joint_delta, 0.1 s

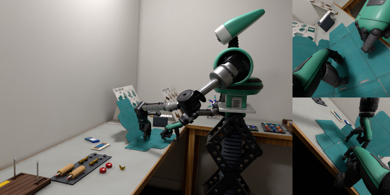R joints 2 10 -57 103 -27 -64 51, 341 72 808, 13 3 -99, 97 22 14, 25, tips 16 19 106, 16 74 108, 6 44 75, -10 40 66, -21 39 60. L joints 47 29 -62 68 88 -62 -70, 482 78 823, 0 0 -100, 3 100 0, 50, tips 15 -14 124, 23 -79 125, 6 -79 125, -10 -40 66, -22 -39 59. Torso joints 354. Base. Camera 128 1681 1292, 22 -97 -14, -97 -23 5

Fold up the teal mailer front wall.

R500500500500500500500499t500500500i500500500m500500499r500500500l500500499 L499498500496500501497501t500500500i500500500m500500500l500500500 B500500500
